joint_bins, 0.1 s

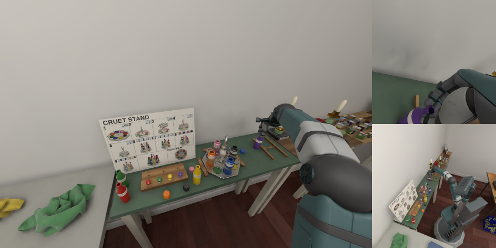R joints -6 33 67 43 0, 740 83 113, 0 0 -100, 100 10 0, 12, tips 15 32 125, 24 58 125, 6 60 125. Torso joints 399. Base. Camera 19 214 571, 74 38 -55, 46 -89 0

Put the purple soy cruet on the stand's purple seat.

128 128 128 128 128 0 128 128 128 128 127 127 128 128 128 128 128 128 128
